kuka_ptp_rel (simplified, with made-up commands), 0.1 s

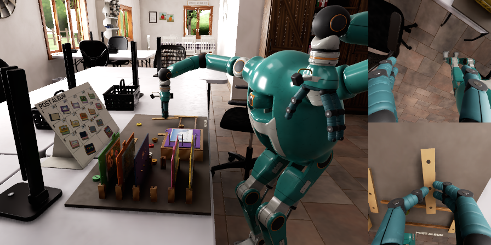R joints 48 94 -31 105 -89 79 -50, 443 -441 801, 0 1 -100, -23 -97 -1, 7, tips 0 -10 144, 12 14 146, -12 14 146. L joints 85 129 -42 120 -55 96 -66, 319 423 1053, 0 0 -100, 0 -100 0, 126, tips 0 75 145, 12 -74 147, -12 -74 147. Torso joints 393. Base. Camera 826 863 1275, -33 -87 -35, -94 35 1

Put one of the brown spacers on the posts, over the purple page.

R: PTP_REL {A1 2.69, A2 -2.28, A3 -0.37, A4 1.94, A5 -1.16, A6 2.56, A7 4.68}
R: GRIP(0.0)
R: SET_index({index_x 0.0, index_y -1.9, index_z -0.7})
R: SET_middle({middle_x 0.0, middle_y -1.8, middle_z 0.1})
L: PTP_REL {A1 0.02, A2 0.06, A3 -0.03, A4 0.03, A5 0.02, A6 -0.02, A7 -0.03}
